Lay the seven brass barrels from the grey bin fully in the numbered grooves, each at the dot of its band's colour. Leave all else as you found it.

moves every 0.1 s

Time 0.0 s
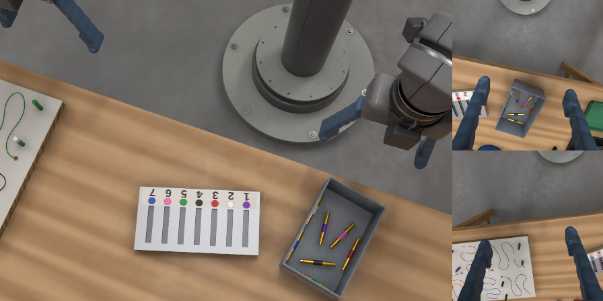C573 R436664347500600500595500470124e422617428 L553669305500600500596500470124e633619323

L500500500500500500460
L497503493501500500460
L492507483503500499460
L486514470505500498500
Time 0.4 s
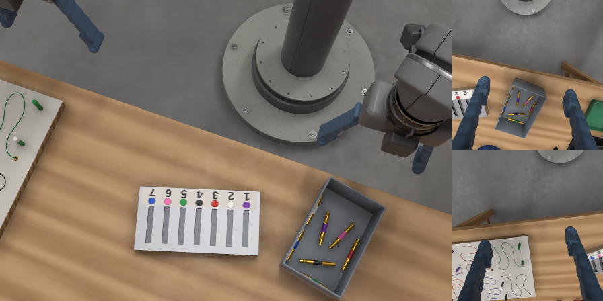C573 R436664347500600500595500470124e422617428 L552670302500600502595500470120e632619323

L482520460506500498500
L480526454505500498460
L479531453505500499460
L481533457505500499460
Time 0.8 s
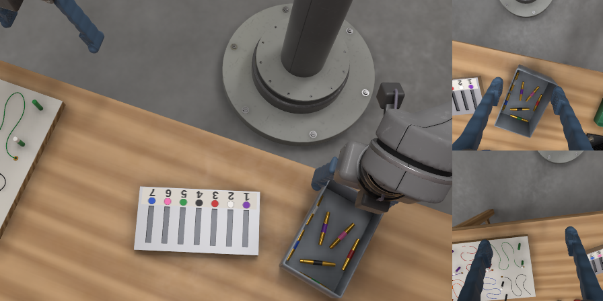C573 R436664347500600500595500470124e422617428 L546677288503600509595500470083e618622323

L484532464505500499460
L489525474503501498460
L493515485501501499463
L497507493
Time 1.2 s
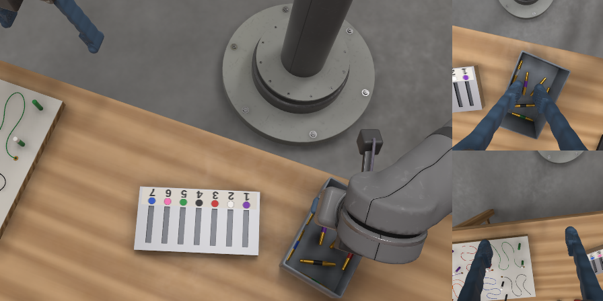C573 R436664347500600500595500470124e422617428 L542685280504599514595500470012e603623325

hold
L500501499
hold
hold
hold
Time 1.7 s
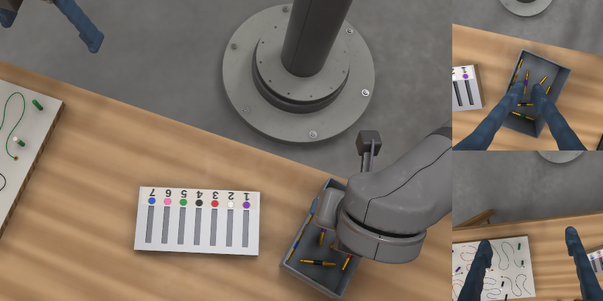C573 R436664347500600500595500470124e422617428 L542685280504599513595500470012e603624325

L501513500500499500500
L501527500
L501538500
L500541500500499500500
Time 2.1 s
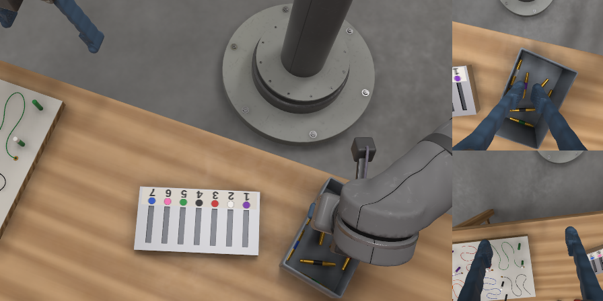C573 R436664347500600500595500470124e422617428 L542693280504599514596500470012e602627326

L499535500
L499528501
L499520500
L500514500
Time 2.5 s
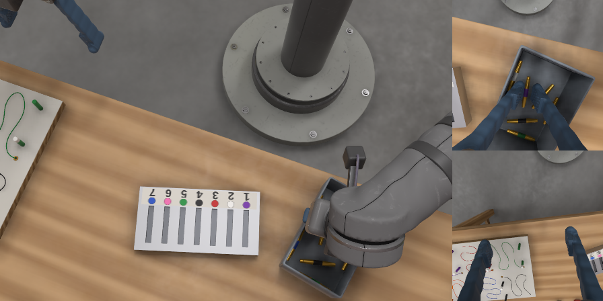C573 R436664347500600500595500470124e422617428 L542702280504599514596500471012e600631328

L500509500
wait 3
L500503500500500500495
hold
hold
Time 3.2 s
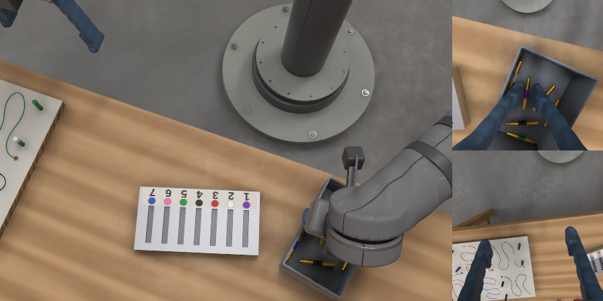C573 R436664347500600500595500470124e422617428 L542702280504599513596500471012e600631328

L500503500500500500504
hold
L500503500500500500497
hold
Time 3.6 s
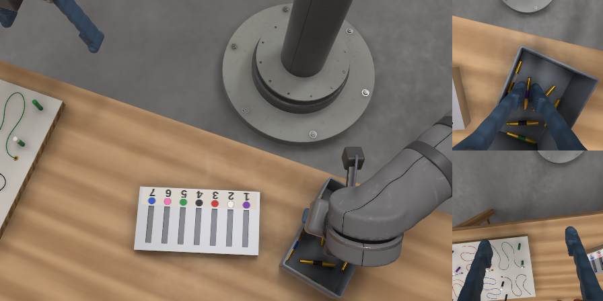C573 R436664347500600500595500470124e422617428 L542703280504599513596500471006e600632328

hold
hold
hold
L501490499
L500475498
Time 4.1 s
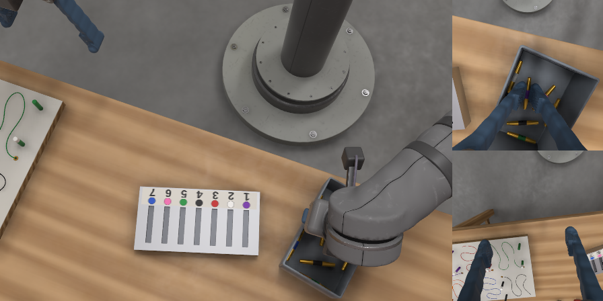C573 R436664347500600500595500470124e422617428 L542703280504599513596500471005e600632328

L492457496500498500500
L481446496499496502500
L462455498497493503500
L444471500496490504500
